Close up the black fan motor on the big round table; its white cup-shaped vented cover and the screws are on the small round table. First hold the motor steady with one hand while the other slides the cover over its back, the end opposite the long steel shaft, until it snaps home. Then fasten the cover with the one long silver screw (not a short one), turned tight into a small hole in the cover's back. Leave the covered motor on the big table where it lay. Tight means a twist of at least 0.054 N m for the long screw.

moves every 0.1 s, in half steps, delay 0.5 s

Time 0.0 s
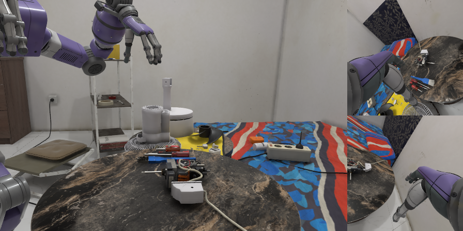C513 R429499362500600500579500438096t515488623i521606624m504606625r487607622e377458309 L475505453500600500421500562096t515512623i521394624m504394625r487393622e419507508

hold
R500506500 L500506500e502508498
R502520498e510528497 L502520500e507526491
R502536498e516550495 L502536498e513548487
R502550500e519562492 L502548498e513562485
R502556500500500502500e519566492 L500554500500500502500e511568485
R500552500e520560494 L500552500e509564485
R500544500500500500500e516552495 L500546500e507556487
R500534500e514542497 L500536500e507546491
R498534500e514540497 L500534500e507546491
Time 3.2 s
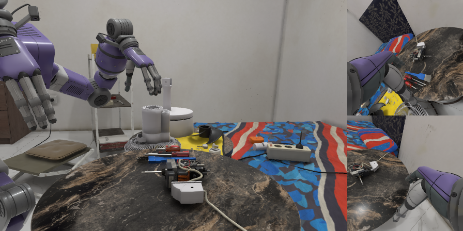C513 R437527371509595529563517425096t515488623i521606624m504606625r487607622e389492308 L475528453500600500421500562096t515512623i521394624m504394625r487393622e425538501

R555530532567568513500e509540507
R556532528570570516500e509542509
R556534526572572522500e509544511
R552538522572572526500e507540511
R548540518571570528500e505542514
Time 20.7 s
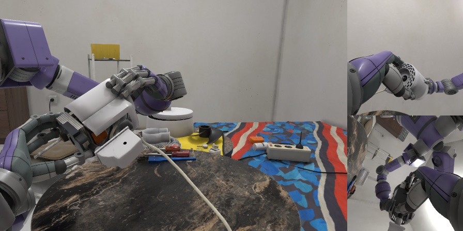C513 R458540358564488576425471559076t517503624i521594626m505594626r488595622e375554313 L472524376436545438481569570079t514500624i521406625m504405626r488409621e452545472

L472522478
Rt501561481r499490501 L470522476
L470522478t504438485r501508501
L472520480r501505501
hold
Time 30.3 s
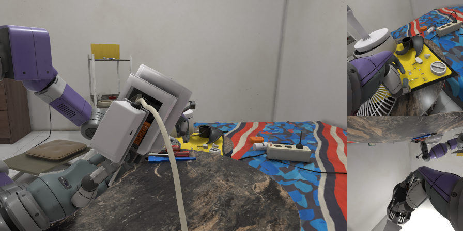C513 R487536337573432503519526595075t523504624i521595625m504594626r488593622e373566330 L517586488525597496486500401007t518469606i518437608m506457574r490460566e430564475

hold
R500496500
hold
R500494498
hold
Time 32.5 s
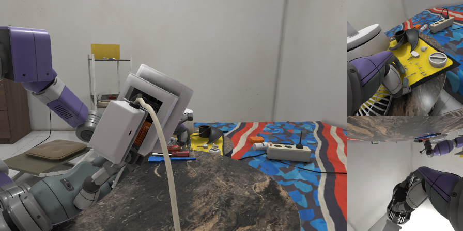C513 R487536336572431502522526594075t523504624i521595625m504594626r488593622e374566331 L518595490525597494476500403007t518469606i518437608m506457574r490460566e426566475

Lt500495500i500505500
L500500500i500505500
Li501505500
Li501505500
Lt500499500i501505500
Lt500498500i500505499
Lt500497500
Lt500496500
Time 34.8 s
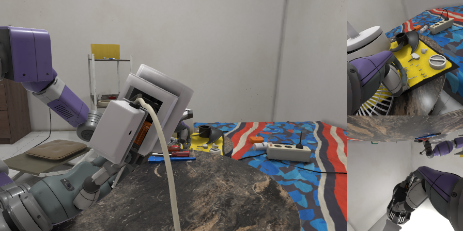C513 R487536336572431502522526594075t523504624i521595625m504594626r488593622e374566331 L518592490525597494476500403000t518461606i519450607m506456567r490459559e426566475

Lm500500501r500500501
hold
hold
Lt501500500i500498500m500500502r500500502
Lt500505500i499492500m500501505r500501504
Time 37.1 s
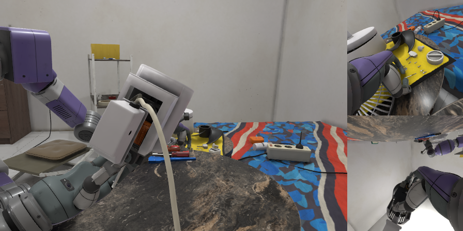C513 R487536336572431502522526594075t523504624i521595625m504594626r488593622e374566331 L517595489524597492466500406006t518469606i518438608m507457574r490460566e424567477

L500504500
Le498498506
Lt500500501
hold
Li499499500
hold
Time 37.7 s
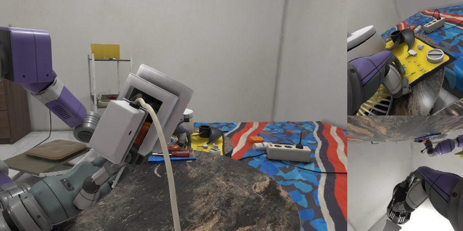C513 R487536336572431502522526594075t523504624i521595625m504594626r488593622e374566331 L517596489524597492466500406006t518469606i518438608m507457574r490460566e423567476

Lt500498501i500502501
Lt500495500i501505500
hold
Li501505500
Li500505500
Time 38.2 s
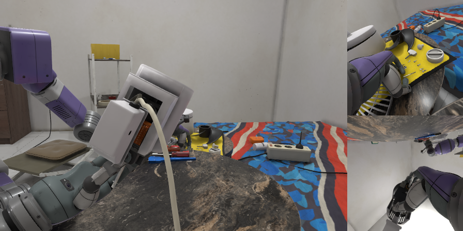C513 R487536336572431502522526594075t523504624i521595625m504594626r488593622e374566331 L517597489524597491466500406006t518468606i518438608m507457574r490460566e423567477

Li500505500
Lt499499501i500505500
Lt500498501i501505500
Lt500497500i501505499
Lt500496500i501505499
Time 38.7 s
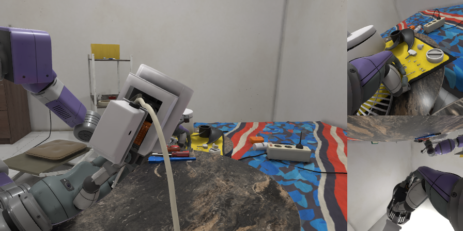C513 R487536336572431502522526594075t523504624i521595625m504594626r488593622e374566331 L517597489524597491466500406000t518464606i519443608m507457574r490460566e423567477

Lt500501500i500501500
Lt500498499i500503498m500500499r500500499
Lt500496498i500504497m500500497r500500497
Li501504497
Lm500500497r500500497
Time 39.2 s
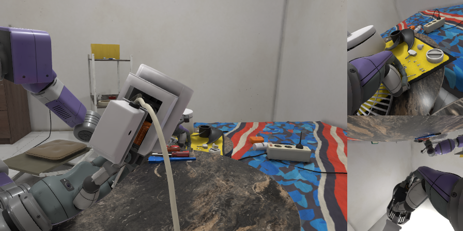C513 R487536336572431502522526594075t523504624i521595625m504594626r488593622e374566331 L517597489524597491466500406000t518462606i520449608m507457574r490460566e423567477

Lm500500497r500500497
Lm500500497
Lm500500497r500500497
hold
Lm500500497r500499498
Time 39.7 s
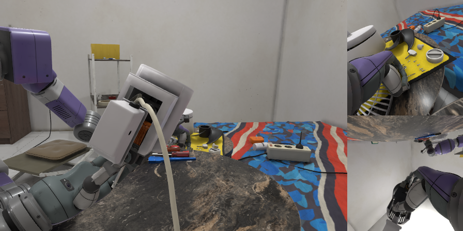C513 R487536336572431502522526594075t523504624i521595625m504594626r488593622e374566331 L517597489524597491466500406000t518462606i519450608m507457571r490460564e423567477

hold
L500496500
L500490500m500499499r500499498
L500484502
L500478502t500497499i500503498m500499500r500499500
L500476500m500500502r500500502
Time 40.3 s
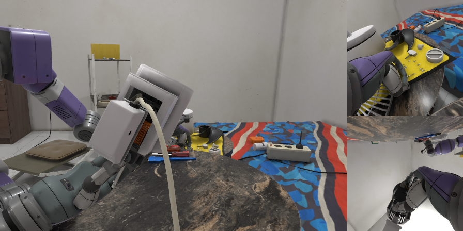C513 R487536336572431502522526594075t523504624i521595625m504594626r488593622e374566331 L517597489524597491466500406000t518462606i520450608m507457566r490459559e423567477

L500472500
L498464500m500500502r500501502
L498462500
L500478500
hold
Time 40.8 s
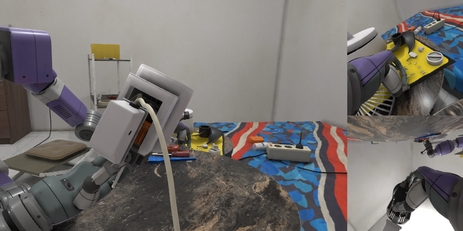C513 R487536336572431502522526594075t523504624i521595625m504594626r488593622e374566331 L517593489524597492466500406000t517462606i519450608m507456565r490458558e424566478

hold
L500476500
L500448500
L500422500500502500500
L500412494498506500500
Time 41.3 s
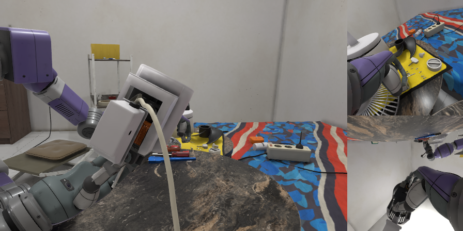C513 R487536336572431502522526594075t523504624i521595625m504594626r488593622e374566331 L517586489524597492466500406000t517462606i519449608m507456567r490459560e426564479

L498412478498520504500e526464520
L497420460498534506500
L496440448497544508500
L497460442495550508500
L497468440495552508500
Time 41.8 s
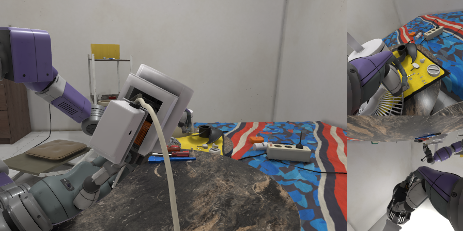C513 R487536336572431502522526594075t523504624i521595625m504594626r488593622e374566331 L518576489524597492466500406000t517462606i519449608m507456567r490459560e429561480

L497468438497552508500i501504498
L497470440497552508500t501496498i501504497m500500499r500499499
L499468438495554508500i501505497r500499498e519464513
L497468438495552506500m500500498e514450527
L497468438496552506500e513444531
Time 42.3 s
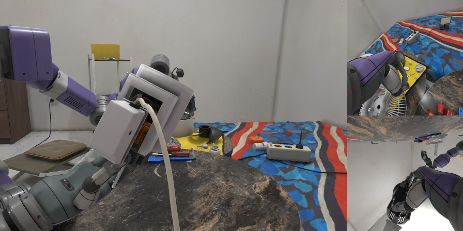C513 R487536336572431502522526594075t523504624i521595625m504594626r488593622e374566331 L516557476513597482434495425000t517462606i519449608m507456567r490459560e435554483

L497470436498552502500r500500499e517454517
L497468434496552498500
L495466434496552494500
L495466434497552490500
L495468434497550488500
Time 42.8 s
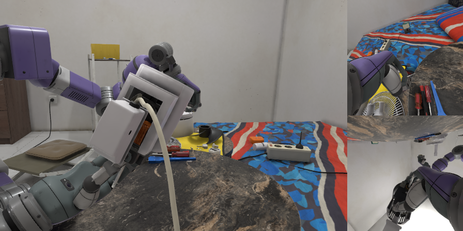C513 R487536336572431502522526594075t523504624i521595625m504594626r488593622e374566331 L515548459495597477407487466000t517462606i519450608m507456566r490458558e440545486

L495468434495552488500
L495466434495552488500
L495466432497552488500
L495466432497550488500
L495466432497550486500
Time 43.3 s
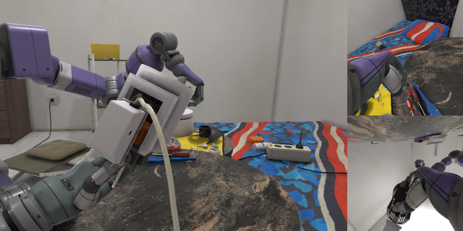C513 R487536336572431502522526594075t523504624i521595625m504594626r488593622e374566331 L514539441488597481402491515000t517462606i519450608m507456565r490458558e445535488

L492464430495550482500
L492464428494550480500
L492466428494546478500
L492466428494546476500
L490464431492546475500
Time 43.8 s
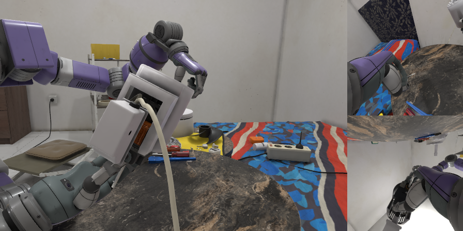C513 R487536336572431502522526594075t523504624i521595625m504594626r488593622e374566331 L512531425490598484417500556000t517462606i519450608m507456565r490458558e451527485

L491464433492544475500
Rt498561481i499462497m501481497r499492500 L490464431494546474500
L492466428494546474500
L492464428492544473500
L490462427492542471500
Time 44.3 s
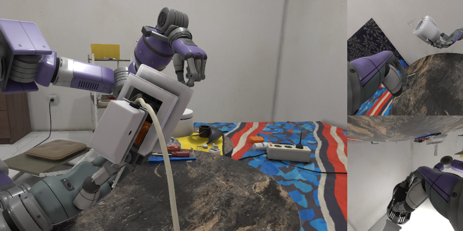C513 R487536336572431502522526594075t523504624i521595625m504594626r488593622e374566331 L511522405501599483453515587000t517462606i519450608m507456565r490458558e460526473

L488462425489540469500
L490462423487540467500
L490462423487538467500
L490462423487538467500
L492464422485538467500
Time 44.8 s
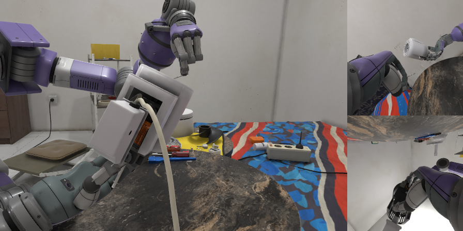C513 R487536336572431502522526594075t523504624i521595626m504594625r487593622e374566331 L509512385516595473499527596000t517462606i519450608m507456565r490458558e466525456

L491466418485538467500
L493482418490528473500
L494500420492520479500
L497514436495510488500
L498520452
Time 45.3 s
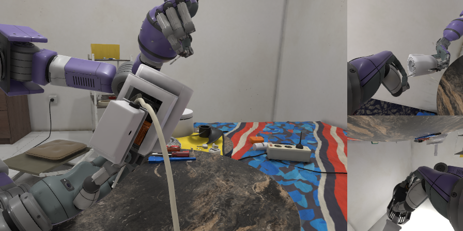C513 R487536336572431502522526594075t523504624i521595626m504594625r487593622e374566331 L507500361531583453547530583000t517462606i519450608m507456565r490458558e470520438

L498512476t500497498i501504497
Lt500498499i501503498m500500501r500500501
L500500502r500500502
L500500500m500500502
L498500500r500501502
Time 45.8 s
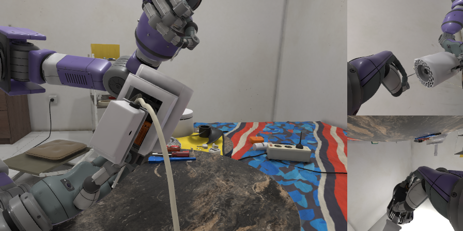C513 R487536336572431502522526594075t523504624i521595626m504594625r487593622e374566331 L506499340535572440568525569000t517462606i519450608m507456565r490458558e469516422

L494510498502502500500
L490520497504502502500
L490520495504502502500
L490516497
L492514497502500500500
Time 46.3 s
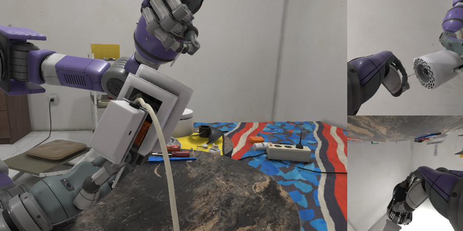C513 R487536336572431502522526594075t523504624i521595626m504594625r487593622e374566331 L505500338535572440567525569000t517462606i520450608m507456567r490458559e469517421

L494510498502500500500
L496506498
hold
hold
L498500502502502500500
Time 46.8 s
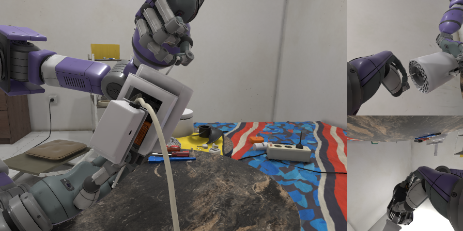C513 R487536336572431502522526594075t523504624i521595626m504594625r487593622e374566331 L503505337533574442568524569000t517462606i520450608m507456567r490459560e468519421

L496502502
L496502498
Rt497561481m500481497r501491500 L500504496
L500502494
L500502496
L500500496
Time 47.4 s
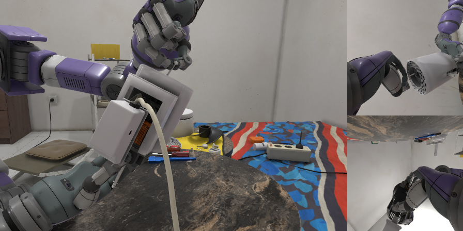C513 R487536336572431502522526594075t523504624i521595626m504594625r487593622e374566331 L502506337533575443569523569000t517462606i520450608m507456567r490459560e468520421

L500500496
L498500496
L498502496
hold
L500500500
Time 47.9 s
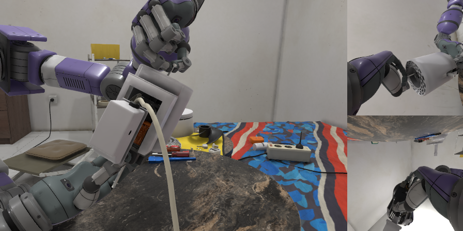C513 R487536336572431502522526594075t523504624i521595625m504594625r487593622e374566331 L502507336533575443569522569000t517462606i520450608m507456567r490459560e468520420

hold
hold
hold
L498498502
hold
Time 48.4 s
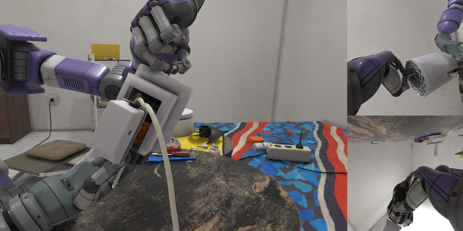C513 R487536336572431502522526594075t523504624i521595626m504594625r487593622e374566331 L502507335533575443569522569000t517462606i520450608m507456567r490459560e468520419

hold
L498500500
hold
hold
L500502498498498500500
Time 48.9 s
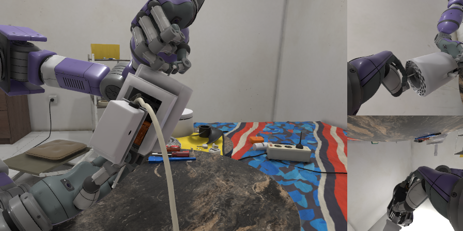C513 R487536336572431502522526594075t523504624i521595625m504594625r487593622e374566331 L502507335533575443569522569000t517462606i520450608m507456567r490459560e468520420

L500502496
L500500498500498498500
hold
L498500500
hold
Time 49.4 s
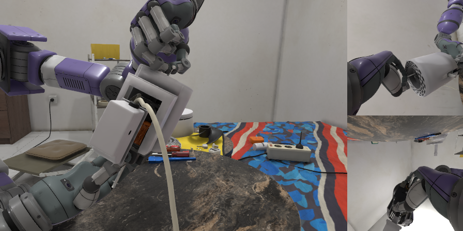C513 R487536336572431502522526594075t523504624i521595626m504594625r487593622e374566331 L502507335533575443569522569000t517462606i520450608m507456567r490459560e468521420

L498500500498500500500
L498498502492496499500
L498498506486494497500
L499500508479490494500
L499500508475488494500
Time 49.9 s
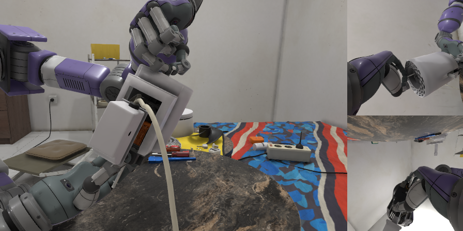C513 R487536336572431502522526594075t523504624i521595626m504594625r487593622e374566331 L502508335534574443568522570000t517462606i520450608m507456567r490459560e468521420

L497500508475488494500
Rt496561481i500462497m501481497 L497498508473486492500
L497500510473486492500
L497500510473486492500
L497500508477488494500
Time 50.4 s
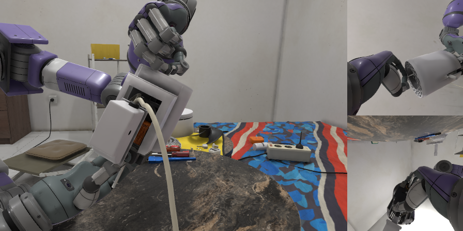C513 R487536336572431502522526594075t523504624i521595626m504594625r487593622e374566331 L502507336540566436565529571000t517462606i520450608m507456567r490459560e467528424

L496500506484492495500
L496500502490496497500
L498502498
L500502500
hold
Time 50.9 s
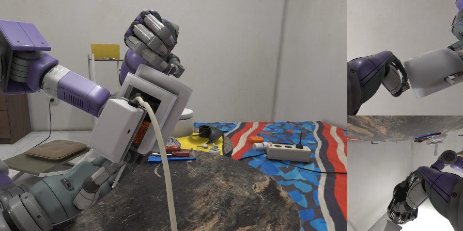C513 R487536336572431502522526594076t522504624i521595626m504594625r487593621e374566331 L502506338553546429558542570000t517462606i520450608m507456567r490459560e463542431

L498502502
hold
L498500500
Lt501497499m500500501
L498500498
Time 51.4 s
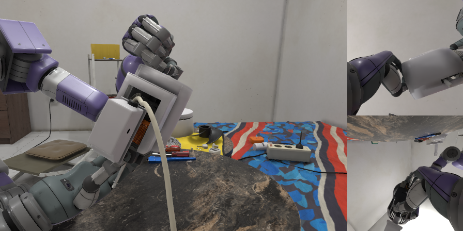C513 R487536336572431502522526594076t522504624i521595626m504594625r487593621e374566331 L501507338556541427557545569000t517462606i520450608m507456567r490459560e460546432

hold
Rt498561481r500491500 L500500500
hold
hold
hold
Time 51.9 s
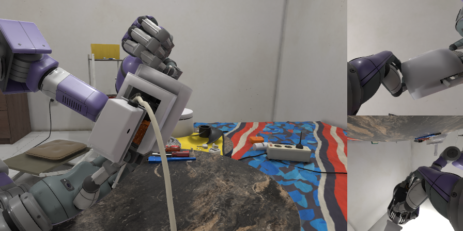C513 R487536336572431502522526594076t522504624i521595626m504594625r487593621e374566331 L501507338556541428557545569000t517462606i520450608m507456568r490459560e460547433

Lt501499500i500502499
Lt499500500i500501500
L498500500t500501500i500499500
Lt500502500i500498500
Rt499561481r500490500 Lt500503500i500497500
Lt500503500i500496501
Lt500508500i499487500m500500502r500500502
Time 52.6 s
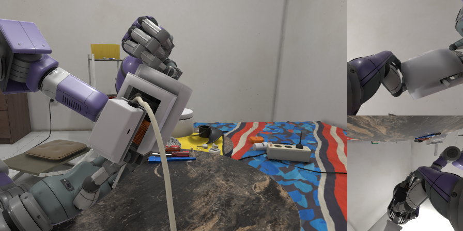C513 R487536336572431502522526594076t522504624i521595626m504594625r487593621e374566331 L501507338555541427557545569000t517462606i520450608m507456568r490459560e460547432

Lt500506501i498486499m500501504r500501504
Lt500503500i497488499m499501505r500501504
Lt500499500i498497500r500501503
L502494502i500502500m500500502r500500502
L506484504i500504500
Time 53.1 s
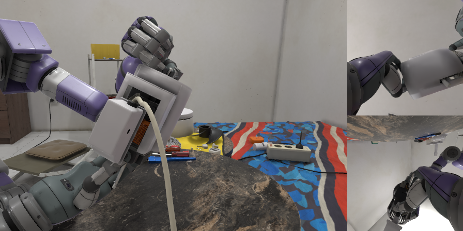C513 R487536336572431502522526594075t522504624i521595626m504594625r487593621e374566331 L501507338555541427557545569000t517465606i520447608m507456568r490459560e460547433

L512472505
L516464505m500500501
L516464505
L514466505
L510476503
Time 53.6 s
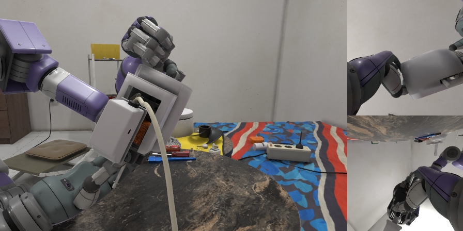C513 R487536336572431502522526594075t523504624i521595626m504594625r487593621e374566331 L501507338555541427557545569009t517469607i517434608m506457573r490460565e460547432

L504488502
hold
hold
Lt501501501i500499502
Lt501508509i499491511m499499512
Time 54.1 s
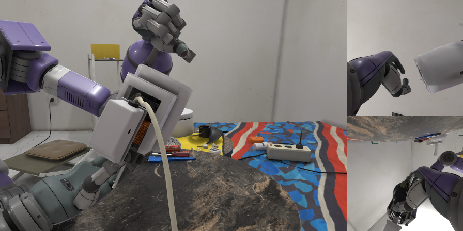C513 R487536336572431502522526594075t523504624i521595626m504594625r487593621e374566331 L505498340555541427557545569007t517469607i518437608m507457574r490460566e463540430

Lt501523517i501476518m498488533
Lt501535516i504465514m498461547
Lt498534507i506470504m501439536
Lt497520500i506484499
Lt497509497i503494498m502472502
hold
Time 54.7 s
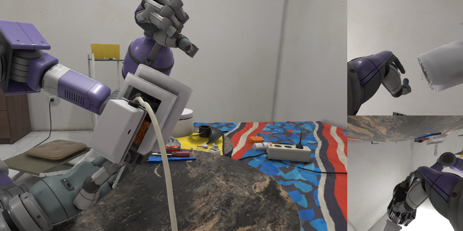C513 R487536336572431502522526594075t523504624i521595626m504594625r487593621e374566331 L506497340555541427557545569010t518471609i517434612m506457577r490460566e464539430

Lt499502499
hold
hold
L500498504t500498501i500502501
L502492526t500488502i500510501m500506500
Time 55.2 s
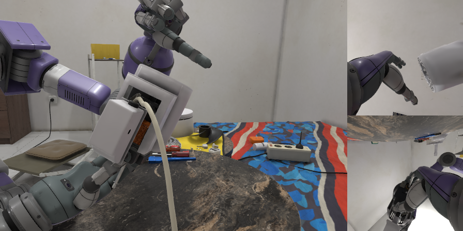C513 R487536336572431502522526594075t523504624i521595626m504594625r487593621e374566331 L506497340555541427557545569096t516510624i523396625m506396625r490460566e464539430

L502486552t500483501i500516501m500512500
Rt500560481 L502484576t500486501m500512500
L497490589502500502500t500489500i500510500m500512500
L488508597502500504500t500489500i500512500m500512500
L480526600502498506500t500487500i500512500m500512500
L474540594502498506500t500489500i500512500m500512500
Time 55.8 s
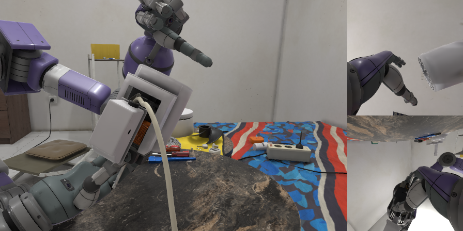C513 R487536336572431502522526594075t523504624i521595626m504594625r487593621e374566331 L506496342556541428557545569096t515509624i524398625m506395625r490460566e464539432

L469548591504500506500t500490500i500511500m500512500
Rt497560481r500490501 L467552589505500508500t500493500i500505500m500511500
L467552589505500508500t500498500i500504500m500505500
L467550589505500508500m500501500
L467550589505500508500t501495499i500504499m500502499r500500499e441542539
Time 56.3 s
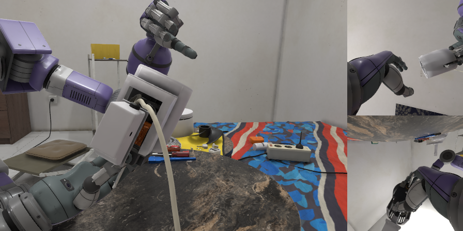C513 R487536336572431502522526594075t525504624i521595626m504594625r487592621e374566331 L504497366555543428555546570054t515487625i524420625m506415625r490460566e461542450

Rt496561481r500491500 L469552589505498508500t500498500i500501500m500502500r500500501
L473554590505498510500t500495499i500502499m500503499r500500499
L483556592509498517500t500501500i500499500m500501500r500500501
L495556591514496525500
L511556589517494535500i500498501m500499501
